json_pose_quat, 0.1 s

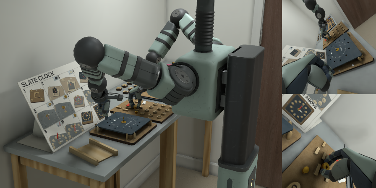R 469 -242 28, -1 0 -100, 97 -23 -1, 18, tips 13 24 104, 20 54 105, 5 56 105, -8 34 51. L 407 110 110, 1 0 -100, -42 91 0, 0, tips 18 -37 67, 14 -41 105, 5 -36 62, -8 -34 55. Base. Camera -424 1337 741, 45 -83 -34, -88 -48 0
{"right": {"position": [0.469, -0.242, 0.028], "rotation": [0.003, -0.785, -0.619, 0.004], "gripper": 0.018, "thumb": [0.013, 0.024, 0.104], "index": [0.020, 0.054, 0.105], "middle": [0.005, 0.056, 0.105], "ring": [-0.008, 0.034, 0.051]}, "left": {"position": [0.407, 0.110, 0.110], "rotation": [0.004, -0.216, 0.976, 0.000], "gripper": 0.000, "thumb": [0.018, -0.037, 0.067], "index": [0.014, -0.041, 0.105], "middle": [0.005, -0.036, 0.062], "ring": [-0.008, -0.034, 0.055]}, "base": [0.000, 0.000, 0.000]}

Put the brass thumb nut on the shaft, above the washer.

{"right": {"position": [0.469, -0.243, 0.040], "rotation": [0.003, -0.786, -0.619, 0.004], "gripper": 0.003, "thumb": [0.013, 0.037, 0.101], "index": [0.019, 0.049, 0.103], "middle": [0.004, 0.048, 0.102], "ring": [-0.008, 0.034, 0.050]}, "left": {"position": [0.407, 0.110, 0.111], "index": [0.014, -0.040, 0.105], "ring": [-0.008, -0.034, 0.056]}}
